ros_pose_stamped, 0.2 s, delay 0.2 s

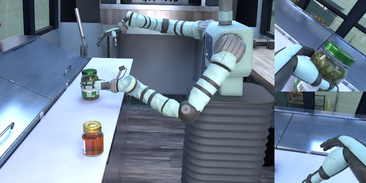R 610 -130 1127, 16 62 -76, 97 -24 0, 81, tips 12 -10 103, 18 89 104, 4 89 105. L 650 122 993, 66 -73 -15, -74 -67 0, 77, tips 14 3 105, 18 -88 105, 3 -86 107. Camera 377 1508 1434, 4 -94 -33, -100 -5 2
right_pose: {position: {x: 0.6104, y: -0.1301, z: 1.1273}, orientation: {x: -0.740, y: -0.579, z: -0.271, w: 0.210}}
right_gripper: {position: 0.0806}
right_thumb: {thumb_x: 0.0124, thumb_y: -0.0095, thumb_z: 0.1035}
right_index: {index_x: 0.0177, index_y: 0.0885, index_z: 0.1043}
right_middle: {middle_x: 0.0039, middle_y: 0.0890, middle_z: 0.1051}
left_pose: {position: {x: 0.6504, y: 0.1218, z: 0.9935}, orientation: {x: 0.692, y: -0.308, z: 0.597, w: 0.264}}
left_gripper: {position: 0.0772}
left_thumb: {thumb_x: 0.0142, thumb_y: 0.0031, thumb_z: 0.1053}
left_index: {index_x: 0.0176, index_y: -0.0876, index_z: 0.1046}
left_middle: {middle_x: 0.0029, middle_y: -0.0857, middle_z: 0.1067}

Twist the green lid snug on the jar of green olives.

right_pose: {position: {x: 0.6107, y: -0.1301, z: 1.1272}, orientation: {x: -0.740, y: -0.579, z: -0.271, w: 0.210}}
right_thumb: {thumb_x: 0.0125, thumb_y: -0.0096, thumb_z: 0.1035}
right_index: {index_x: 0.0180, index_y: 0.0892, index_z: 0.1046}
right_middle: {middle_x: 0.0038, middle_y: 0.0888, middle_z: 0.1051}
left_pose: {position: {x: 0.6514, y: 0.1217, z: 0.9922}, orientation: {x: 0.693, y: -0.307, z: 0.596, w: 0.265}}
left_gripper: {position: 0.0804}
left_thumb: {thumb_x: 0.0142, thumb_y: 0.0058, thumb_z: 0.1046}
left_index: {index_x: 0.0167, index_y: -0.0901, index_z: 0.1035}
left_middle: {middle_x: 0.0027, middle_y: -0.0886, middle_z: 0.1047}
